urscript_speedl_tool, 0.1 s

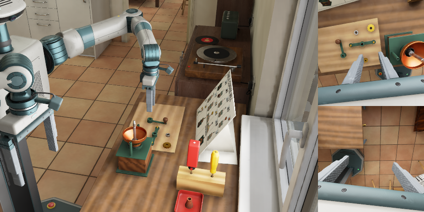R -308 619 694, 0 100 0, -36 0 -93, 128. L -29 864 1350, -1 100 0, -20 0 -98, 44. Base. Camera 1080, 0 54 84, 100 -1 0

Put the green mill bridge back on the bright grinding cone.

speedl(in_tool([0.000, 0.000, 0.000, 0.00, 0.00, 0.00]), a=5) # right
rq_move(0) # right
speedl(in_tool([0.018, -0.077, 0.220, 0.00, 0.00, 0.00]), a=5) # left
rq_move(167) # left
set_base([0.000, 0.000, 0.00])
